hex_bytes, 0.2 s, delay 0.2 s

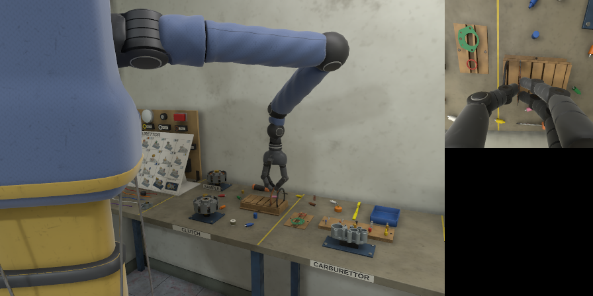R 219 517 1418, -3 100 3, -86 -4 51, 0, tips 0 -10 177, 15 11 178, -15 10 178. Base. Camera 632, -1 22 97, 100 4 0

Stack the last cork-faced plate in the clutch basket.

8057FF790800800800FFF800800800800800800800800800800800800
